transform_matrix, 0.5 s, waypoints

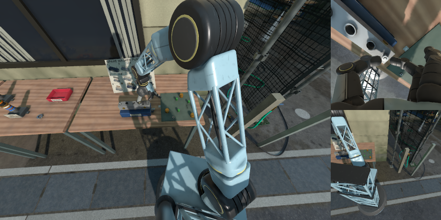R 513 485 959, 0 0 -100, 83 -56 0, 20, tips 0 -23 158, 30 107 170, 0 20 160, -30 106 172. Base. Camera 10 220 1626, 56 13 -82, 23 -97 0
matrix: 0.565 0.825 -0.004 0.513 0.825 -0.565 -0.001 0.485 -0.004 -0.003 -1.000 0.959; gripper: 0.020; thumb: 0.000 -0.023 0.158; index: 0.030 0.107 0.170; middle: 0.000 0.020 0.160; ring: -0.030 0.106 0.172
base: 0.000 0.000 0.000

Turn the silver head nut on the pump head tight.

matrix: -0.372 0.928 -0.011 0.514 0.928 0.372 -0.003 0.487 0.001 -0.011 -1.000 0.960; thumb: 0.000 -0.022 0.158; index: 0.030 0.124 0.157; ring: -0.030 0.124 0.157
